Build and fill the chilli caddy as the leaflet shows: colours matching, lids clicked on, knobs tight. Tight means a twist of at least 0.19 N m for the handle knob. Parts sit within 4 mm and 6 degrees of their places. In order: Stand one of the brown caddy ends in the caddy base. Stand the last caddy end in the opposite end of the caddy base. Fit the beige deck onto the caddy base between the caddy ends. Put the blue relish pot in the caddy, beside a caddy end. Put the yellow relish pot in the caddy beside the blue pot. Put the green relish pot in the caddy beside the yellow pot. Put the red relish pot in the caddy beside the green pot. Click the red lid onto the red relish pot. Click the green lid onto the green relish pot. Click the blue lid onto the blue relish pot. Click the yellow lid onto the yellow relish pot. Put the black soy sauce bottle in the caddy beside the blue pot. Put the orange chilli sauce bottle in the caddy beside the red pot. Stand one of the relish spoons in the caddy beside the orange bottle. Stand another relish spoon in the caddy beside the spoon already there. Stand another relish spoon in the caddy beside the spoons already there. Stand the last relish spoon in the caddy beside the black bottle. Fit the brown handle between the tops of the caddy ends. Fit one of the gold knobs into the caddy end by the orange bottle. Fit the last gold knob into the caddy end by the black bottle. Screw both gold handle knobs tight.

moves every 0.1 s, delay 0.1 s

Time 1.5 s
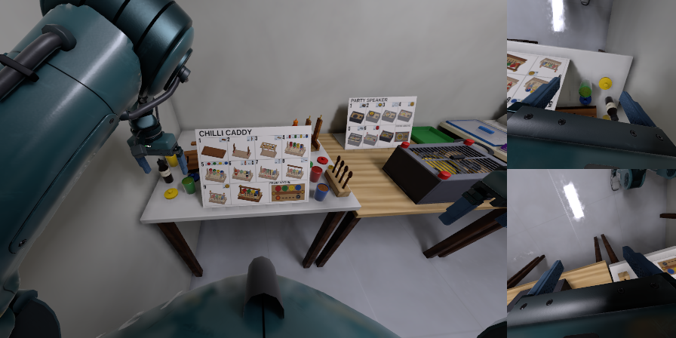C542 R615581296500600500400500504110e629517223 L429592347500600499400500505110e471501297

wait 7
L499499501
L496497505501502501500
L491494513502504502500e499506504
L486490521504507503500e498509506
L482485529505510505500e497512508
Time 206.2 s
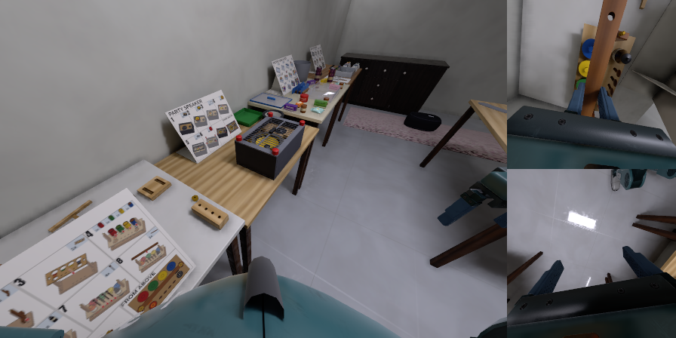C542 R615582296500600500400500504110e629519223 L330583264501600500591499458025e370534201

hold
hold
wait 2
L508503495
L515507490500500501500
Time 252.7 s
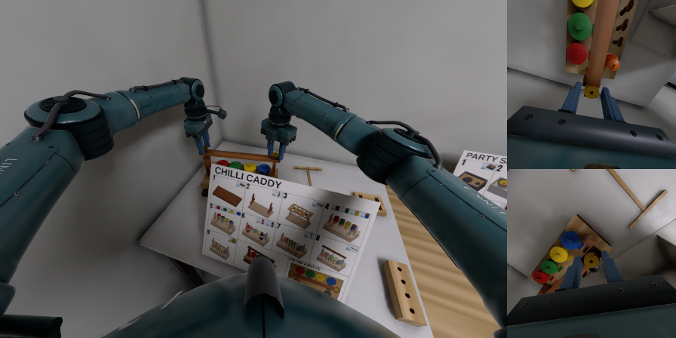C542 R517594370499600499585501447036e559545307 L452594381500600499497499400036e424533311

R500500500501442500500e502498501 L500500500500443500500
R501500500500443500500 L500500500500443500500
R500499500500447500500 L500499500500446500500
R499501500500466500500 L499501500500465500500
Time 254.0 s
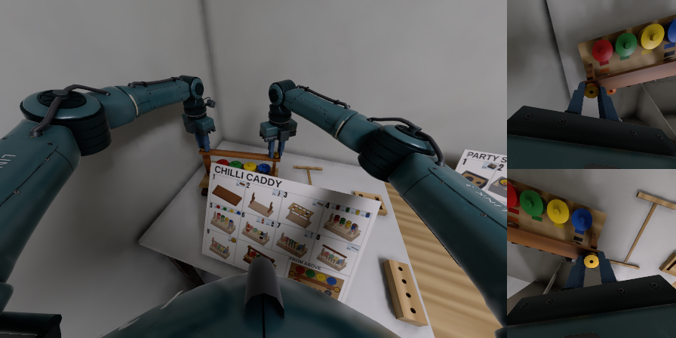C542 R517594370499600500593501537025e559543307 L452594381500600499579499438024e425530311

R500500500500547500500e501499500 L500500500500547500500
R500500500500556500500 L500500500500557500500
R500500500500557500500 L500500500500557500500
R500500500500557500500 L500500500500557500500e500500501
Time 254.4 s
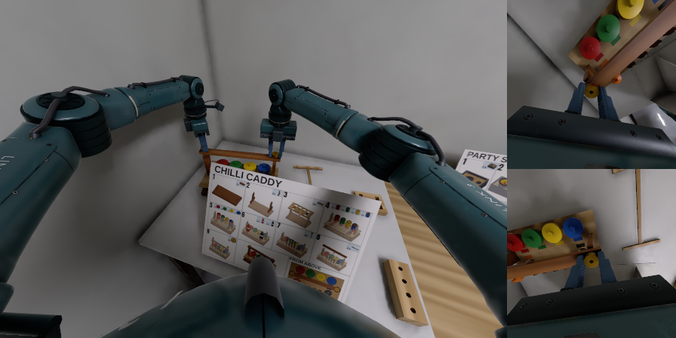C542 R517593370499600500593501464025e559543307 L452593381500600499516499401024e425532311

R500500500500557500500 L500500500500557500500
R500500500500557500500 L500500500500557500500
R500500500499557501500e500499500 L500500500499557500500
R500500500499557501500 L500500500499557500500
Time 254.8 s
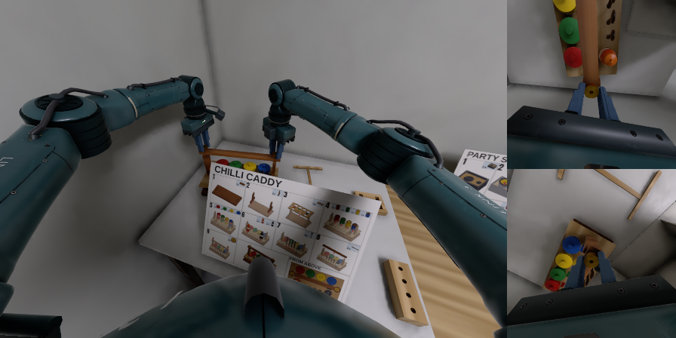C542 R517594370499600500536500407025e559544307 L452593381500600499438500422024e424532311

R500500500500558500500 L500501500500557500500e500500500
R500500500500558500500 L500501500500557500500
R500500500500557500500 L500501500500558500500
R500500500499557500500 L500500500500558501500
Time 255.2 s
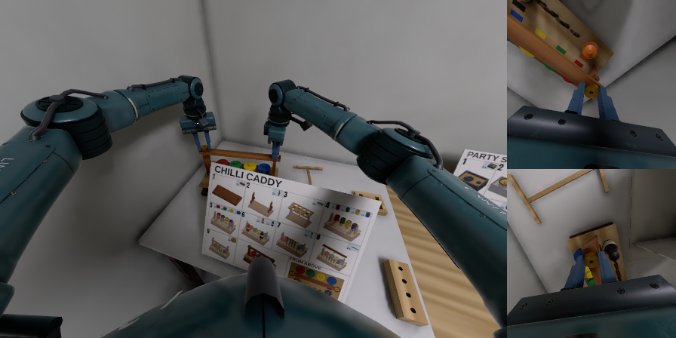C542 R518593370499600500455500411025e559545307 L452593381500600499400500494024e424533312

R499500500500557501500 L500501500500557500500e501500501
R499500500500557501500e501500500 L500501500500557500500
R500500500499557501500 L500500500500557501500
R500500500499558501500 L500500500500558501500
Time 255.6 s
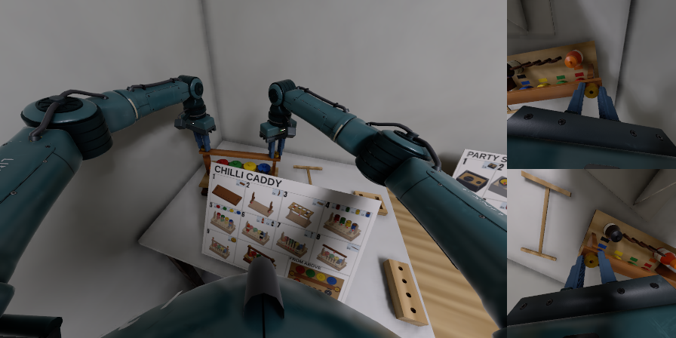C542 R517593370500600500407500464025e558546307 L452593381500600499421500562024e424533311

R499501499500557500500 L500501500500557500500
R499501500500557501500 L500501500500557500500
R500500500500557501500 L500501500500557500500e501499501
R500500500500558501500e500501501 L500501500500558500500
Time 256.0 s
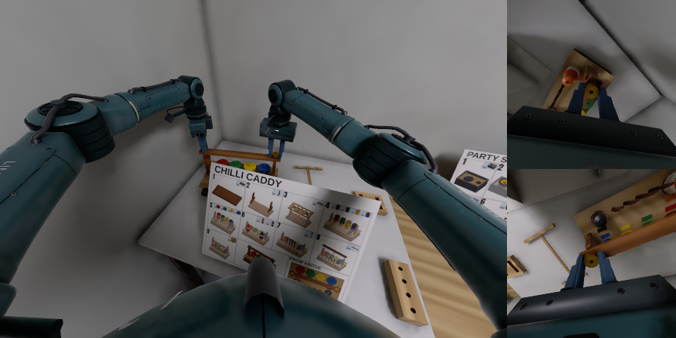C542 R517593370500600500416500554025e558548307 L452593381500600499503501600024e424534312

R500500500500558501500 L500501500500558500500
R499500500500557501500 L500501500500557500500
R499500500500557501500 L500501500500557500500
R499500500500557500500 L500501500500557500500
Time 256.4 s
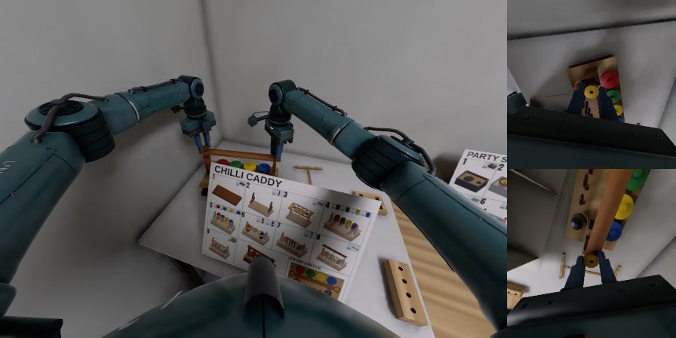C542 R517594370499600500483500599025e557549307 L452593381500600499577501564024e424535312

R500500500500554500515e500501500 L500501500500554500514e500499500
R500500500500534500511 L500501500500534500512
R500500500500513500500 L500500500500513500500
hold
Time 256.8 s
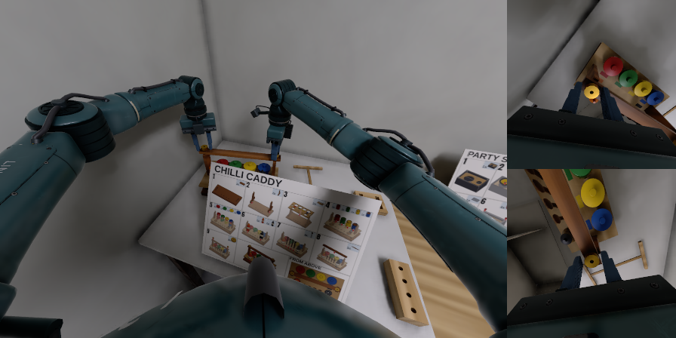C542 R517593370500600500534500594036e557549307 L452593381500600499598501518036e424534312

hold
hold
R501500500500477500500 L500500500500477500500
R501500500500454500500 L500500500500454500500
R500500500500443500500 L500500500500443500500
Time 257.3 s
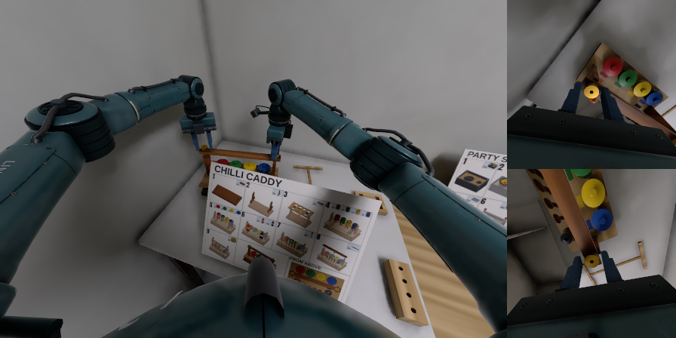C542 R517593370500600500513500599036e557549307 L452593381500600499592501539036e424534312

R500500500500443500500 L500500500500443500500e501497500
R500500500500443500500 L500500500500443500500
R500500501500443500500 L500500500500443500500
R500501500500442500500e502495501 L500501500500442500500
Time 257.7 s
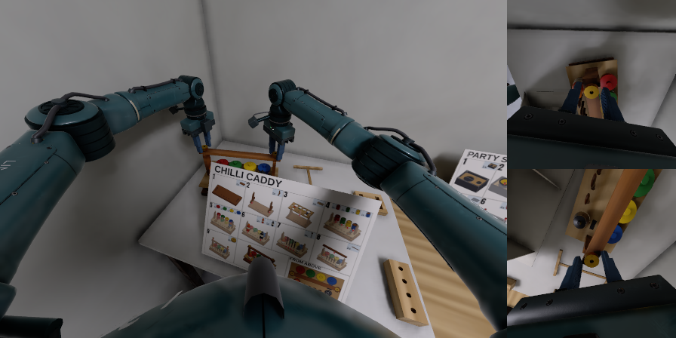C542 R517593370500600500435500576036e557548307 L452593381500600499533501594036e424534312

R500500500500442500500 L500500500500442500500
R501500500500443500500 L500499500500443500500e501495500
R499499500500443500500 L500500500500443500500
R499500500500443500500 L500500500500443500500
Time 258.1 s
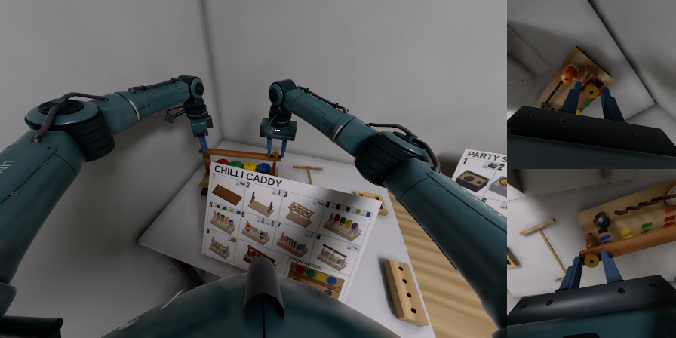C542 R518594370499600500400499503036e558546307 L452593381500600499452501588036e424533312

R499500500500443500500 L500501500500443500500
R500500500500443500500 L499500500500443500500
R501500500500443500500 L500500500500443500500e501496500
R501500500500443500500 L500500500500443500500
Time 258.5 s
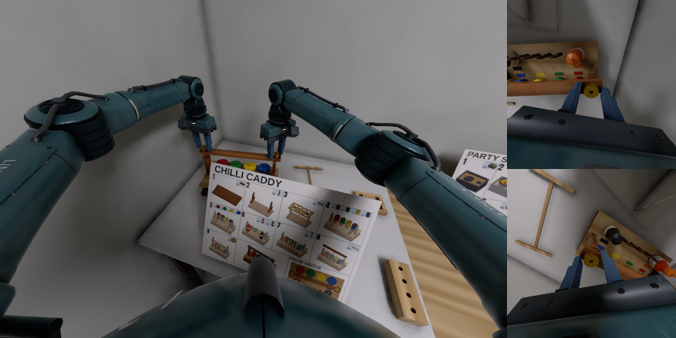C542 R517593370499600500431499428036e558546307 L452594381500600499403500523036e424533311

R500500500500443500500e501495500 L500499500500443500500
R500500500500442500500 L500500500500442500500
R500500500501443500500 L500500500500442500500
R500500500501443500500 L500500500500443500500
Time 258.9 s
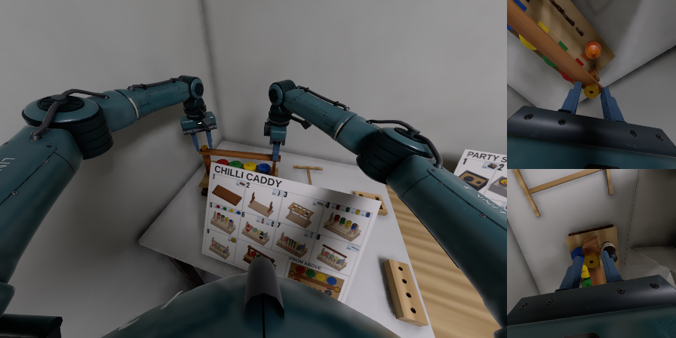C542 R517594370499600499497499400036e559544307 L452594381500600499412500452036e424532311

R500500500501443500500 L500500500500443500500e501496500
R500500501500443500500 L500500500500443500500
R500500501500442499500 L500499500501443500500
R500500500500442499500e501494499 L500500500500443500500
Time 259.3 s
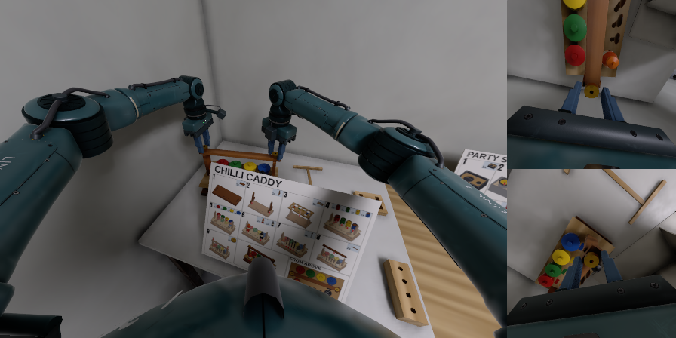C542 R517594370499600500579501438036e558544307 L452593381500600499487499401036e424532311

R500500500500443500500 L500500500500443500500
R501500500500443500500 L501500500500442500500e502496500
R500500500500447500500 L500500500500446500500
R500499500501466500500 L499500500500466500500
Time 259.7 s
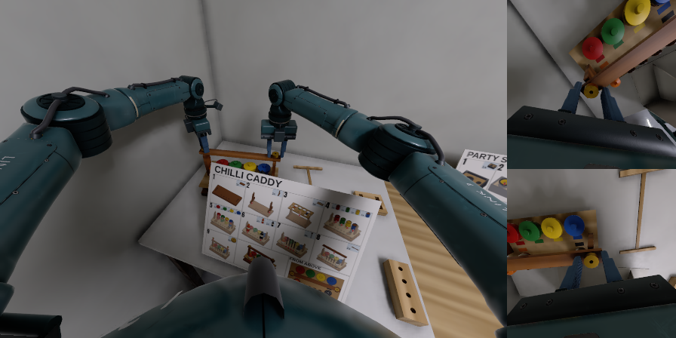C542 R517594370500600500599500517036e559543308 L452594381500600499565499424036e425531311

L499500500500487500500
R500500500500498500500
R500501500500500500464 L500500500500500500464
hold
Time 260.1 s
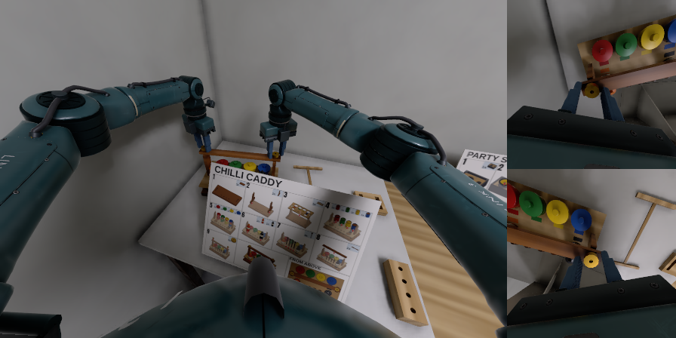C542 R517594370500600500593500537036e559543308 L452594381500600499579499439036e425531311

hold
hold
hold
hold
R500500500499523500500 L500500500500524500500
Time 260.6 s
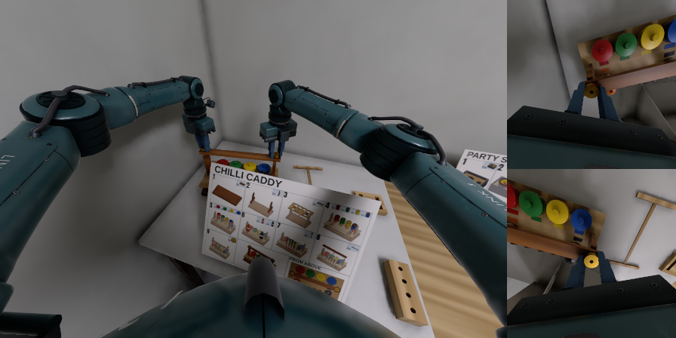C542 R517594370499600500593500536024e559543308 L452594381500600499579499438025e425531311

R500500500499546501500 L500500500500547500500
R500500500500556500500 L500500500500556500500e500500500
R499500500500557500500 L500500500500557500500
R499500500500557501500 L500500500500557500500
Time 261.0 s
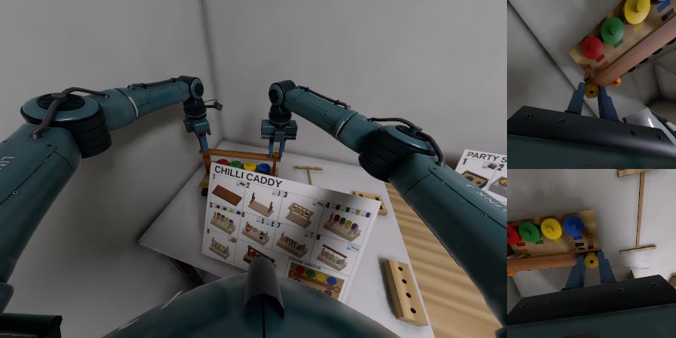C542 R517594370500600500597500474023e559544307 L452594381500600499527499404025e425531311

R500500500500557501500e501499501 L500500500500557500500
R500500500500557501500 L500500500500557500500
R499500500500557501500 L500500500500557500500e501500501
R499500500500557500500 L500500500500557500500
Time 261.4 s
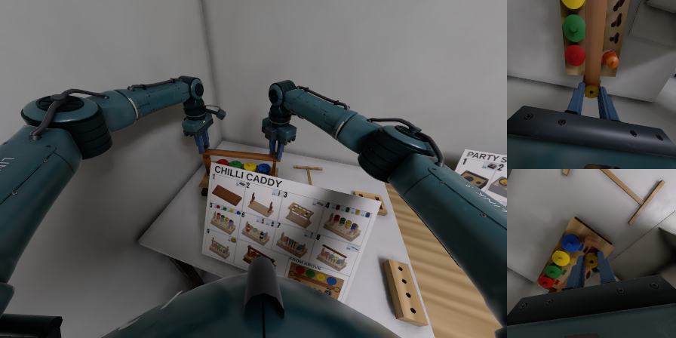C542 R518594370499600500555500416023e559544307 L452594381500600499456499410025e424532311

R499500500500558500500 L500500500500558500500
R500500500500558501500 L500500500500557500500
R500500500500557501500 L500500500500557500500e501500501
R500500500500557501500 L500500500500557500500
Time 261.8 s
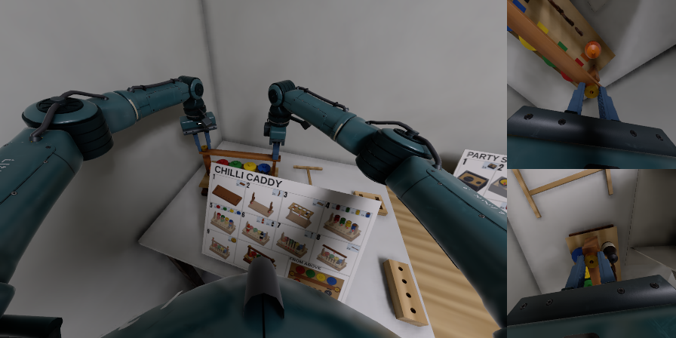C542 R518594370499600500465500406023e559546307 L452594381500600499402500482025e424533311

R499500500500557500500e501499499 L500500500500558500500
R499500500500557500500 L500500500500557500500
R500500500500557501500 L500500500500557500500
R500500500500557501500 L500500500500557501500e501498500
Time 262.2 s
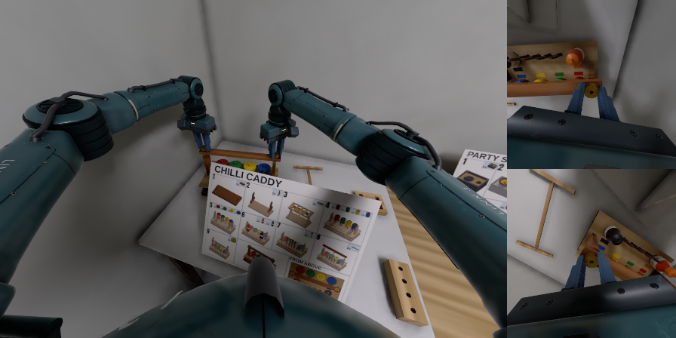C542 R517594370500600500407500463023e559546307 L452594381500600499421501561025e424534311

R500500500500557501500 L500500500500557501500
R500500500500558501500 L500500500500557500500
R500500500500557501500 L500500500500558500500
R500500500500557501500e499500501 L500500500500558500500
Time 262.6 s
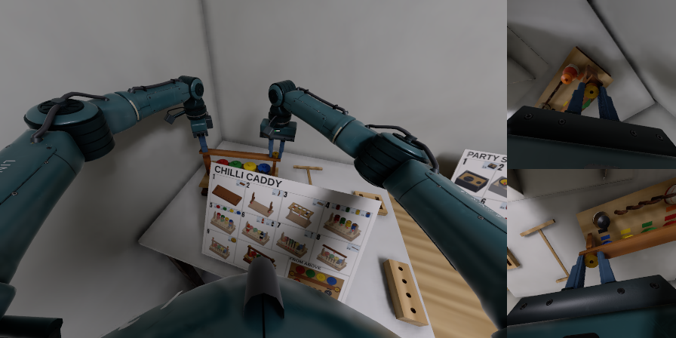C542 R518594370500600500410499544023e558548307 L452594381500600499492501600025e424534311

R500500500500557501500 L500500500500558500500
R500500500500558500500 L500500500500557500500
R500500500499559500500 L500500500500558500500
R500500500500559500500 L500500500500559500500e501498500
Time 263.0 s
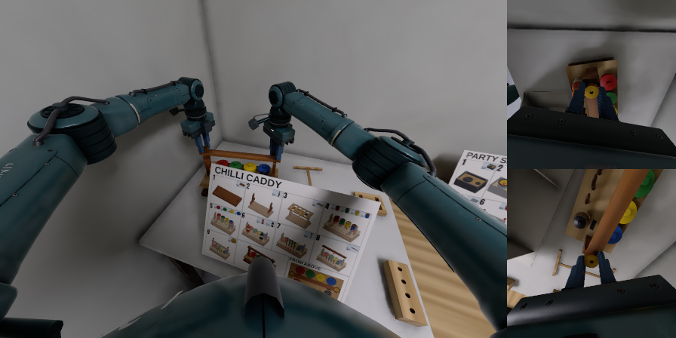C542 R517595370499600500461500592023e558549307 L452594381500600499560501580023e424536312

R500500501500556500500e500502499 L501500499500555500500
R500500500500536500500 L500500499500535500500
R500500500500514500500 L500500500500514500500
R500500500
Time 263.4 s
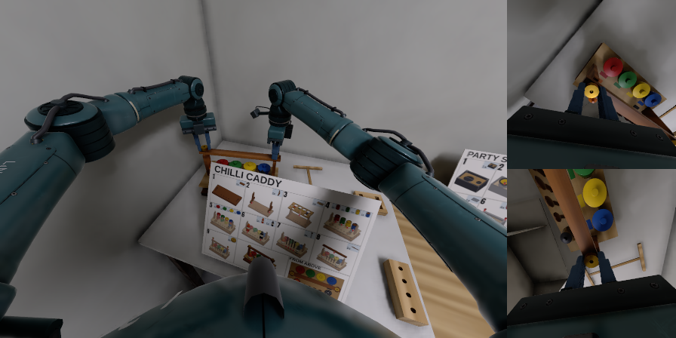C542 R517594370499600500533500595023e557549307 L452594381500600499598500520024e424534311

hold
R500500500500503500500 L500500500500503500500
R500500500500521500500 L500500500500522500500
R500500500500538500500 L500500500500538500500
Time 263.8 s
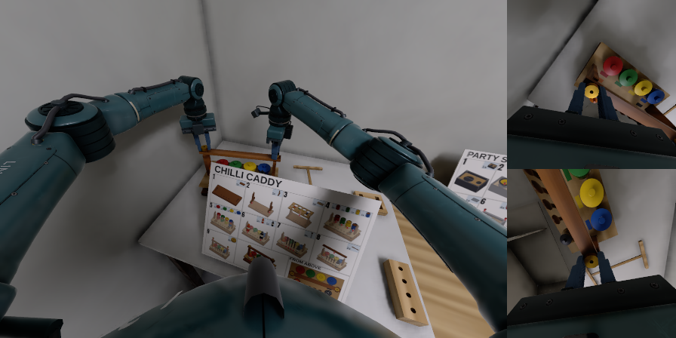C542 R517594370499600500535500594023e557549307 L452594381500600499598500518023e424534312

R500500500500532500500 L500500500500531500500
L500500500500514500500
hold
hold
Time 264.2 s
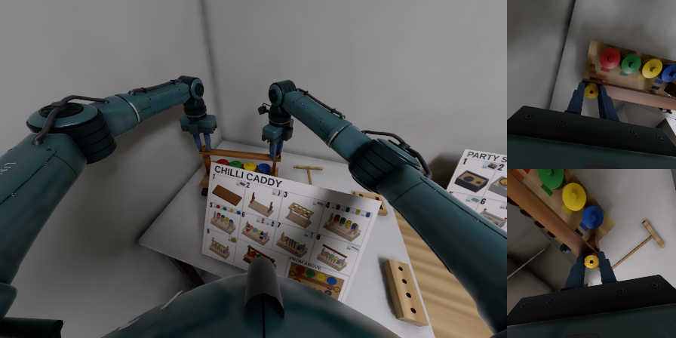C542 R517594370499600500566500575025e557550307 L452594381500600499598500481025e424535312

R500500500500501500523 L500500500500501500523
hold
hold
hold
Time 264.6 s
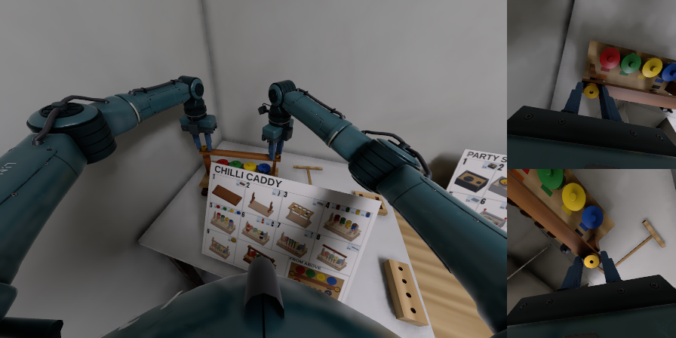C542 R517594370499600500566500575038e557550307 L452594381500600499598500480036e424535312

hold
hold
R500498500 L500498500
R500490500 L500490500
R500479500 L500479500
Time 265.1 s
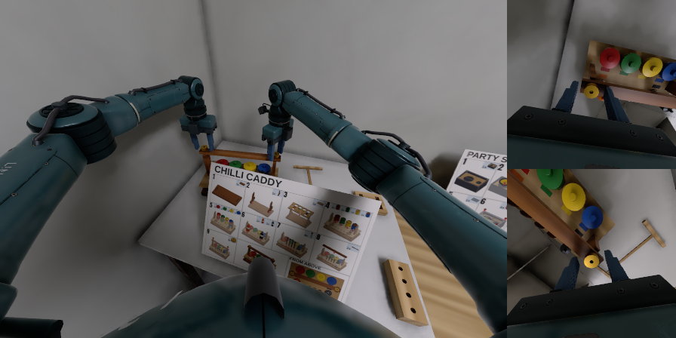C542 R518593370500600500566500575047e556549307 L452593381500600499598500480048e424534311

R500466500 L500466500
R500459500 L500459500
R500463499 L500463500
R500474499 L500474500e506485499
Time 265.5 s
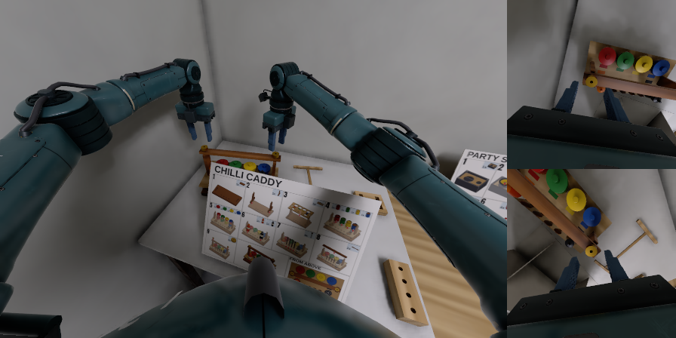C542 R517579370499600500566500575047e555541308 L452579381500600499598500480048e425528311

R500487500 L500487500
L500495500
hold
hold
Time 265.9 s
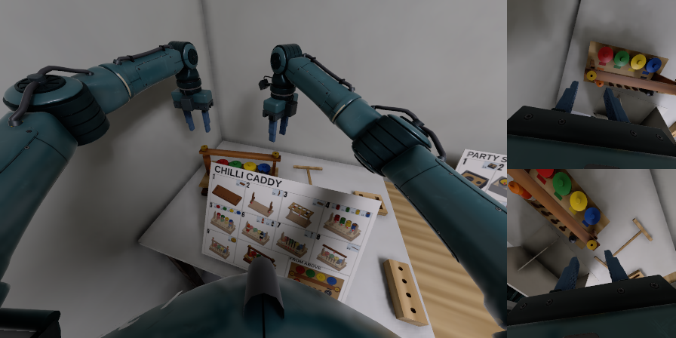C542 R517574370499600500566500575047e554539308 L452574381500600499598500480048e426525311

R500500500
hold
hold
hold
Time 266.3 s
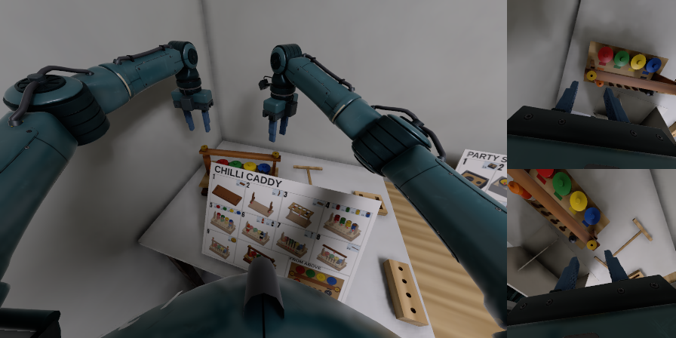C542 R517574370499600500566500575047e554539308 L452574381500600499598500480048e426525311

hold
hold
hold
hold
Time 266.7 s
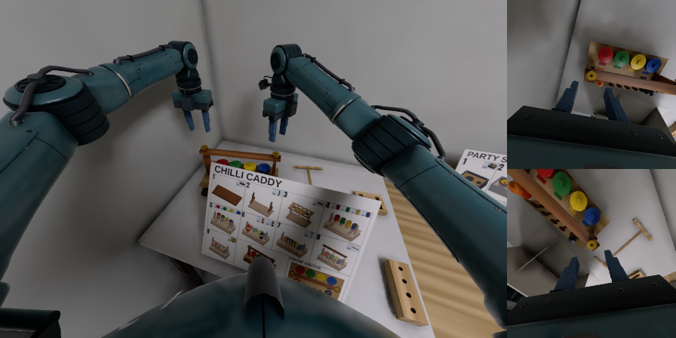C542 R517574370499600500566500575047e554539308 L452574381500600499598500480048e426525311

done
